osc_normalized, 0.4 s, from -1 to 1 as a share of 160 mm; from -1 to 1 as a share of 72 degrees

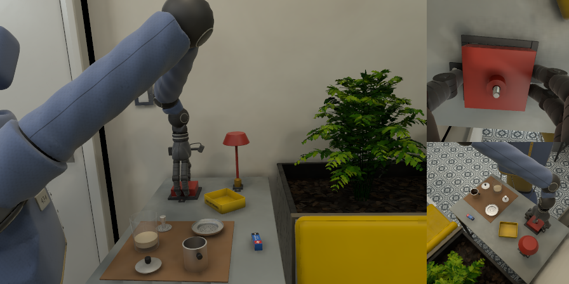R 598 197 858, 1 1 -100, -45 -89 -1, 90, tips 0 -58 177, 15 54 178, -15 54 178. Base. Camera 297 -928 1279, 35 91 -22, 93 -37 -6

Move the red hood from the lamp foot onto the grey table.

[0.001, 0.000, 0.037, 0.000, 0.000, 0.000, 0.08, 0.000, 0.105, -0.006, 0.000, -0.082, -0.006, 0.000, -0.082, -0.006, 0.000, 0.000, 0.000]
